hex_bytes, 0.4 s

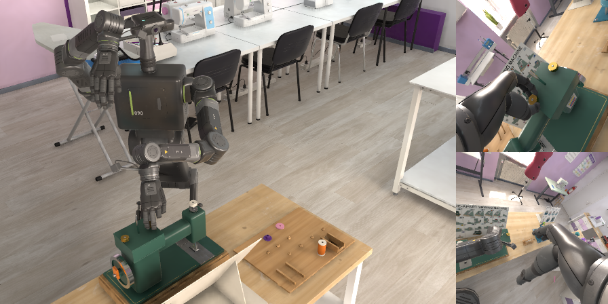R -355 613 1325, 1 100 0, -6 0 -100, 96, tips 15 -12 123, 21 106 124, 4 106 125, -13 107 122, -28 104 102. L -259 990 1184, 0 100 0, -22 0 98, 18, tips 17 -32 123, 25 -63 125, 6 -68 125, -10 -43 56, -22 -42 51. Base. Camera 1280, 0 52 85, 100 1 0

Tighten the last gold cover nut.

8068028018008008000008008008008008008008008008008008008008008008007FC7FE802800800800A4E7F28798087F57A580680D7EA80080382D84680181A83A800800800
